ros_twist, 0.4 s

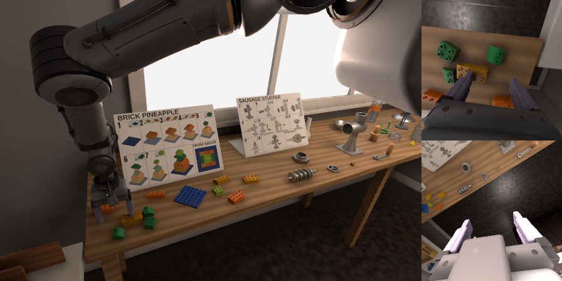R 428 -344 543, 0 0 -100, 0 -100 0, 94. L 256 612 33, 0 -5 -100, -24 97 -4, 81. Base. Camera -302 386 595, 88 -10 -46, -9 -99 5

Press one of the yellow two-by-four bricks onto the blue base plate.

right_twist: {linear: {x: 0.000, y: 0.000, z: 0.000}, angular: {x: 0.00, y: 0.00, z: 0.00}}
right_gripper: {position: 0.094}
left_twist: {linear: {x: 0.000, y: 0.000, z: 0.024}, angular: {x: 0.00, y: 0.00, z: 0.00}}
left_gripper: {position: 0.080}
cmd_vel: {linear: {x: 0.000, y: 0.000}, angular: {z: 0.000}}
